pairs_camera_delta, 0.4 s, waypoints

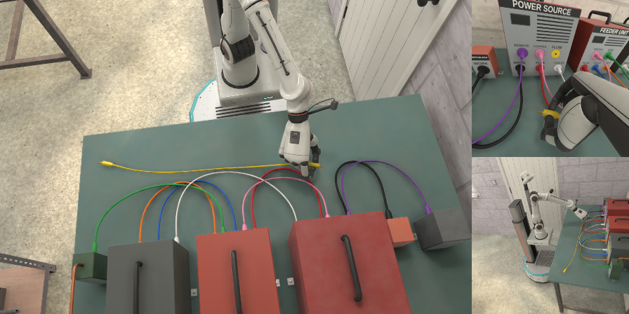R 272 34 1230, 46 50 73, -39 86 -34, 2, tips 25 49 154, 26 81 157, 9 64 89, -14 61 79, -31 60 72. Base. Camera 2021, -7 -40 -92

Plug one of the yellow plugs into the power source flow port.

position x=-15 y=+37 z=-41 rotation rx=+0.3 ry=+8.0 rz=+15.0 grip=-2 thumb thumb_x=+1 thumb_y=+11 thumb_z=-5 index index_x=+2 index_y=-11 index_z=-6 middle middle_x=+0 middle_y=+0 middle_z=+0 ring ring_x=+0 ring_y=+0 ring_z=+0 little little_x=+1 little_y=+0 little_z=+1 | base forward=+0 left=+0 turn_left=+0.0
